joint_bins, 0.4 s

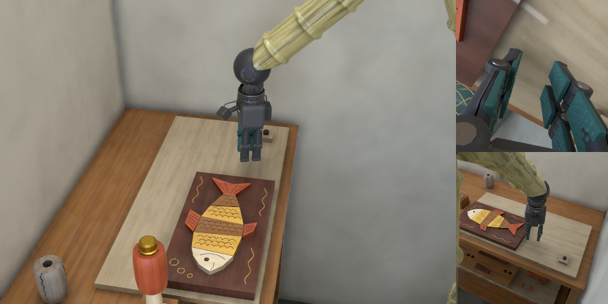R joints 159 8 -34 114 8 -44 -22, 569 -541 89, 1 0 -100, -32 -95 -1, 34. Torso joints 424. Base. Camera 1125 466 906, -36 -73 -58, -90 44 0

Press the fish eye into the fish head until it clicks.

121 123 83 134 162 125 196 76 128 128 128 128
